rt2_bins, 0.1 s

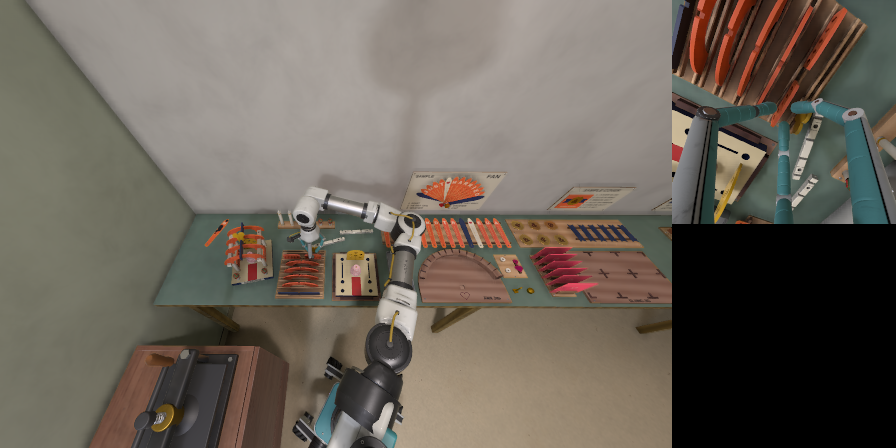R 475 -451 74, 0 0 -100, 51 -86 0, 22, tips 0 -17 199, 15 9 199, -15 9 200. Base. Head -59 53. Camera 128 -74 965, 30 -51 -80, -86 -51 0

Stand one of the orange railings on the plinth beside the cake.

0 128 128 124 128 128 128 234 128 130 128 126 127 128 130 127 128 128 128 128 128 128
